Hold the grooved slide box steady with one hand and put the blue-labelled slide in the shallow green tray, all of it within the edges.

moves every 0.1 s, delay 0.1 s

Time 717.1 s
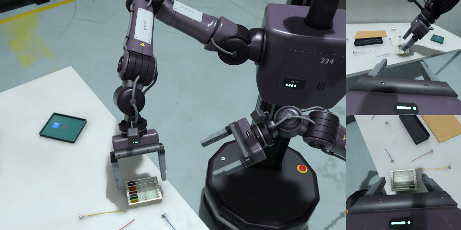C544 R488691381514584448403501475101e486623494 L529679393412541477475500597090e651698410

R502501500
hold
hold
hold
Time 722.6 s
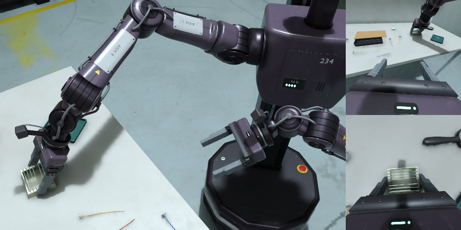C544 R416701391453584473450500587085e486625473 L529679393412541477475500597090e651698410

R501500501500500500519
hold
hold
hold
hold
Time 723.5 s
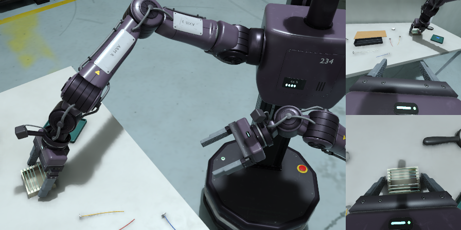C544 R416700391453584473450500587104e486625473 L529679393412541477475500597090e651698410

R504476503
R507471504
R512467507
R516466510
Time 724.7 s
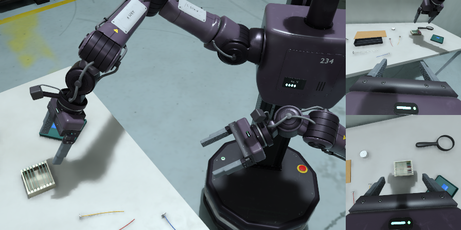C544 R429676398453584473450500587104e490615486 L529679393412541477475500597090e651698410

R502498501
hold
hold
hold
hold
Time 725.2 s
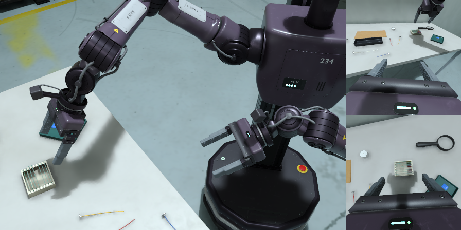C544 R429676398453584473450500587104e490615486 L529679393412541477475500597090e651698410

hold
hold
hold
hold
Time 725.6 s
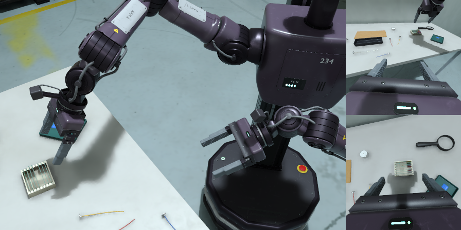C544 R429676398453584473450500587104e490615486 L529679393412541477475500597090e651698410

hold
hold
hold
hold
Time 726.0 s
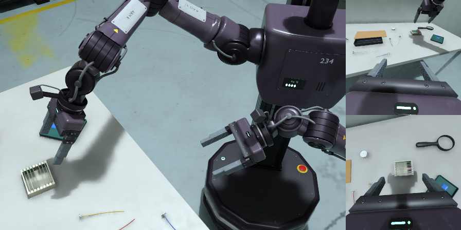C544 R429676398453584473450500587104e490615486 L529679393412541477475500597090e651698410

done
